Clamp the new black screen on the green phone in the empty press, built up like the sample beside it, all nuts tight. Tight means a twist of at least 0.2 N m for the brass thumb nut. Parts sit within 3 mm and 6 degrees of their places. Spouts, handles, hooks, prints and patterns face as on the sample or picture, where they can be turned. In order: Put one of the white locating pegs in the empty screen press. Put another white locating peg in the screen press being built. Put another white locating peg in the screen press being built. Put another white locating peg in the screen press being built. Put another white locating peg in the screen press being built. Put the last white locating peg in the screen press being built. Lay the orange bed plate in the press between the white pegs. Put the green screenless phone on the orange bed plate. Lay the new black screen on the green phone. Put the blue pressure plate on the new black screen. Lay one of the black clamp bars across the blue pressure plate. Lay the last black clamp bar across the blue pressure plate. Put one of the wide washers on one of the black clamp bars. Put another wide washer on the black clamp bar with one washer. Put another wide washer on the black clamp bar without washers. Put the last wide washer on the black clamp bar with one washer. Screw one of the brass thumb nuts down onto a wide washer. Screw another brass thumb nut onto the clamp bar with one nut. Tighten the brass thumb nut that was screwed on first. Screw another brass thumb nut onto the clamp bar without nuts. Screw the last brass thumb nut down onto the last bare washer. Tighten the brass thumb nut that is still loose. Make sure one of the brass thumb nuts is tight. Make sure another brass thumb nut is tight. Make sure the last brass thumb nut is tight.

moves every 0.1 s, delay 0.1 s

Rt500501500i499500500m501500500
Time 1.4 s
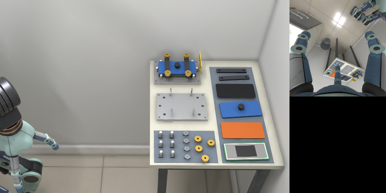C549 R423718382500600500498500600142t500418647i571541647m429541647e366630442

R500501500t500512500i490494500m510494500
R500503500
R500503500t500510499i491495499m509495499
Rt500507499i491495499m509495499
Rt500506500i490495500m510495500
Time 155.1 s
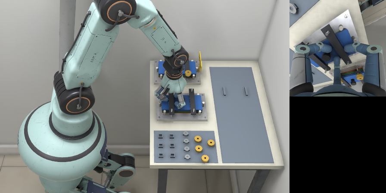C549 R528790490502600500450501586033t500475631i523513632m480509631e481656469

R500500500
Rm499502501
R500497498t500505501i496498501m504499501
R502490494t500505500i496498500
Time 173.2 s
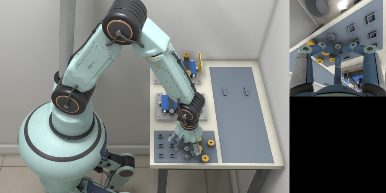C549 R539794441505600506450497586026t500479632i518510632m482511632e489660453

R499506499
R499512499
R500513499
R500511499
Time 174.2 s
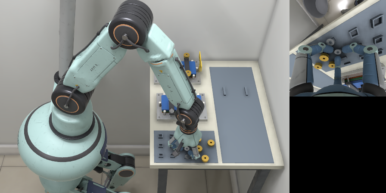C549 R539799440504600506450497586026t500479632i518510632m482511632e493663452

Rt500505500i496498500m504497500
Rt500504500i496498500m504497500
Rt500504500i496498500m504497500
Rt500504500i501500500m504498500
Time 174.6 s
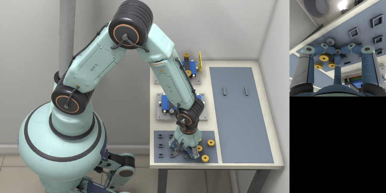C549 R539799440504600506450497586016t500485632i514508632m486508633e493663452

Rt500499500i499499499m501500499
Rt500501498i496497497m503498497
Rt500502498i494497496m504497496
Ri494497497
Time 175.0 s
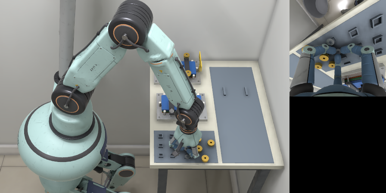C549 R539799440504600506450497586013t500487632i514508633m488507633e493663452

Rm505497497
Ri494497497
Rt500503498i493496496m506497496
Rt500504497i493496495
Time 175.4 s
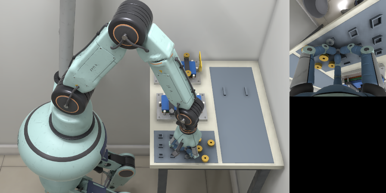C549 R539799441504600506450497586012t500487632i513508633m488507632e493663452

Ri492496495m507496495
R500495500
R500487500
R501476505t500502499i495497497m505498497
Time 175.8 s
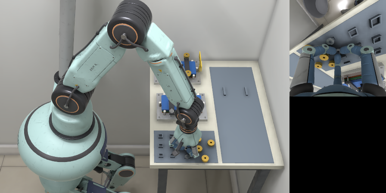C549 R539798441504600506450497586011t500487632i513507632m488506632e492662452

R503466513499500501500i496497497m504498497
R506466525498500501500
R508476539498500502500
R511486548498500502500
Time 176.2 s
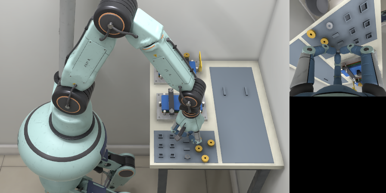C549 R541785448504600504450499586011t500487632i513507632m488506632e483657456

R512494552498500502500
R511500549498500502500
R510503544
R508505533500500501500
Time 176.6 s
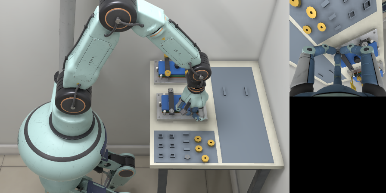C549 R545782467501600500450500586011t500487632i513507632m488506632e484657463

R505507519
R502507508
hold
hold
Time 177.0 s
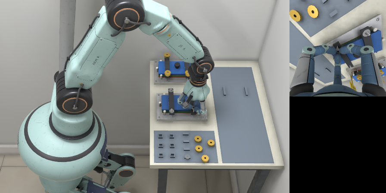C549 R547785477500600500450500586011t500487632i513507632m488506632e488659466

hold
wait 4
R500501500
R501502499
R502503499
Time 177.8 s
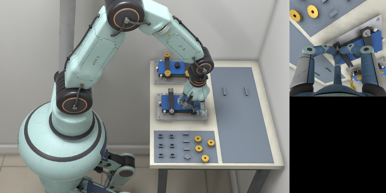C549 R547785477500600500450500586011t500487632i513507632m488506632e488659466

R501504499
R500504500
R500505500
R500505500
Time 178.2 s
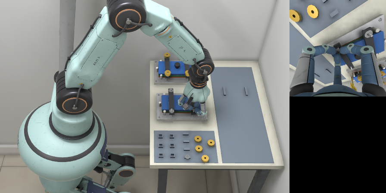C549 R548787477500600500450500586011t500487632i513507632m488506632e489660466

R500505500
R500504500
R500504500
R500504500
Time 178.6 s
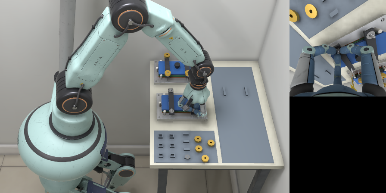C549 R548789477500600500450500586011t500487632i513507632m488506632e490661466

hold
hold
hold
R500500500500499500500t500501500i498499499m502499499
Rt500499500i499500500m501500500
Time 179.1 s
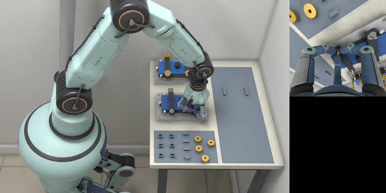C549 R548790477500600500450500586011t500487632i513507632m488506632e491661466

R500500500500499500500t500498500i502501500m498501500
R500499500t500496500i504502500m496502500
R500493500t500494500i505503500m494503500
R500486498500501500500m495503500
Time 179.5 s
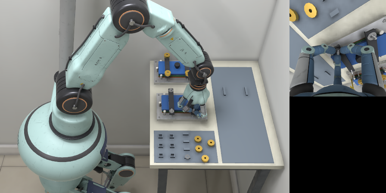C549 R548790477500600500448500586015t500484632i514508632m487507632e491661466

R498485492500506500500
R496488483500512500500
R494492470501520499500
R492495458501527499500
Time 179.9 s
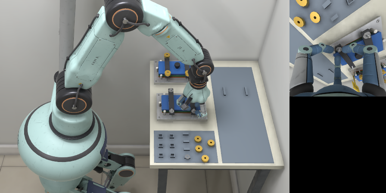C549 R547784473500600500456500590025t500480632i518510633m482510632e487659465

R491497451501533499500
R490499450501536499500
R490503449500537499500
R490507450500535499500
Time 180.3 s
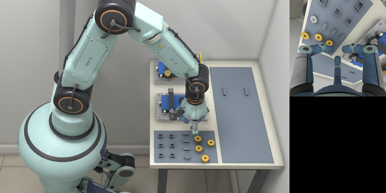C549 R543783453503600502502498600025t500480632i518510633m482510632e482656459

R492515456500529499500
R493521464499521499500
R496523479499512500500
R499520492499506500500
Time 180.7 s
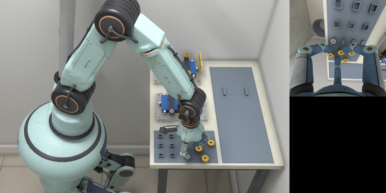C549 R540787436505600501542497591025t500480632i518510633m482510632e485658453

R500511499
R500504500
R500500500
hold
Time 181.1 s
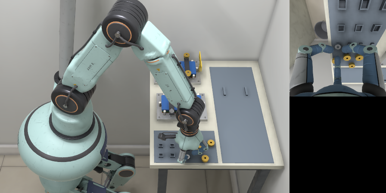C549 R539794432505600500549498587025t500480632i518510633m482510632e489660451

hold
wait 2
R500506500
R499513501
R499514501
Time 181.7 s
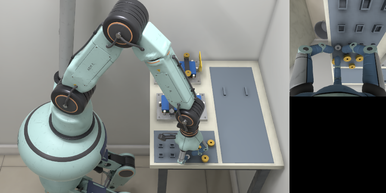C549 R539795432505600500549498587025t500480632i518510633m482510632e489661451

R500510500
R500505500
R500502500
hold
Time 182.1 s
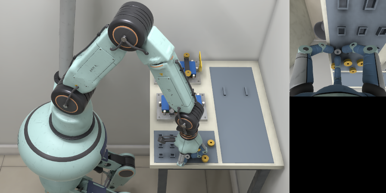C549 R539799432505600500549498587025t500480632i518510633m482510632e493663450

hold
Rt500505500i496498500m504498500
hold
Rt500505500i496498500m504498500
Rt500503501i496498500m504498500
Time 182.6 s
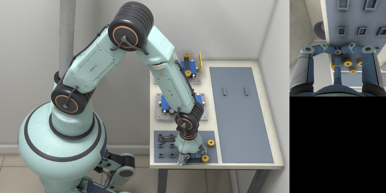C549 R539799432505600500549498587017t500484632i515508633m485508632e493663450

Rt500503501i496498500m500500501
Rt500504500i496498500m499500500
Rt500500499i499499499m502499499
Rt500502498i497497497m505497497
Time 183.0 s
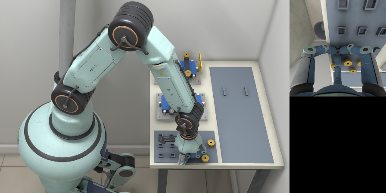C549 R539799432505600500549498587013t500487633i511507633m485508633e493663450

Ri496497497m506497497
Rt500503498m506497496
Ri496497497m507496496
Rt500504497i495496496
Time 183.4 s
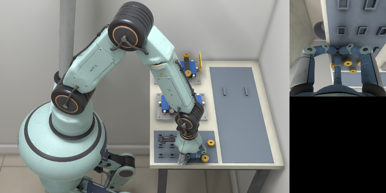C549 R539799432505600500549498587012t500487632i511507632m486508633e493663450

Rm508496495
R499499500i494496496
R499492500
R499482502
R501471510i496497497m506496496
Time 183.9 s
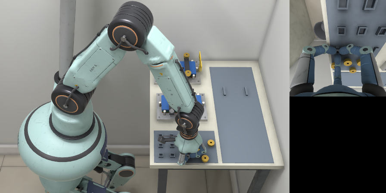C549 R539798432505600500549498587012t500487632i511507632m487508633e492662450

R503467520t500503498i497497497m505497496
R504472533
R505479544500501501500i496497497m506496496
R506488549t500504498i495497497
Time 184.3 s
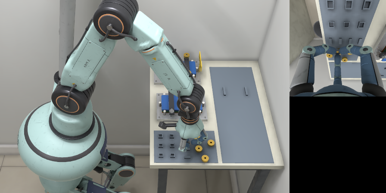C549 R540786441505600499549498587012t500487632i511506632m487508632e482656456

R507495551501500501500t500505497i494496496m507496495
R507499552501500502500
R507500552i495496496
R506500553501500501500
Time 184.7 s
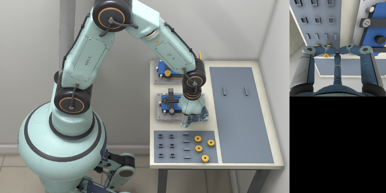C549 R543782463503600499550499587012t500487632i511506632m487507632e481656462

R506500552501499501500
R506501552501500501500
R506502551501500501500
R506503545501500501500
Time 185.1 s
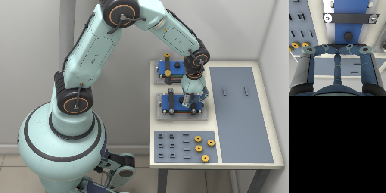C549 R545782483502600499550500587012t500486632i511506632m487507632e485658468

R505504537
R503506524t500504497i496497497m506496496
R502507512i497497498m505496497
R501505504t500503498m504497497
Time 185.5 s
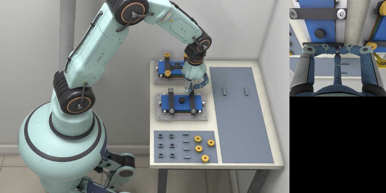C549 R547784502501600499550500587012t500486632i511506632m487507632e490661474

hold
hold
hold
hold
